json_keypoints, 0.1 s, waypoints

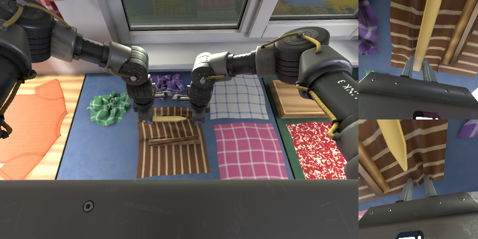R 479 -73 794, 1 0 -100, 100 3 1, 28. L 462 121 831, 0 0 -100, -100 -2 0, 23. Base. Head 0 62. Camera 113 0 1474, 47 0 -88, 0 -100 0
{"right": {"points": [477.8, -73.4, 913.7, 454.9, -73.8, 793.4, 503.1, -72.4, 793.9]}, "left": {"points": [461.7, 120.8, 950.9, 440.6, 120.0, 830.8, 483.7, 121.1, 831.0]}, "base": [0.0, 0.0, 0.000], "head": [-0.001, 1.081]}

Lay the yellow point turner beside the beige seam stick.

{"right": {"points": [478.6, -76.0, 908.6, 455.0, -75.8, 788.5, 503.4, -74.5, 788.7]}, "left": {"points": [461.8, 122.7, 957.4, 443.8, 121.9, 837.4, 480.3, 122.8, 837.5]}, "head": [-0.004, 1.082]}
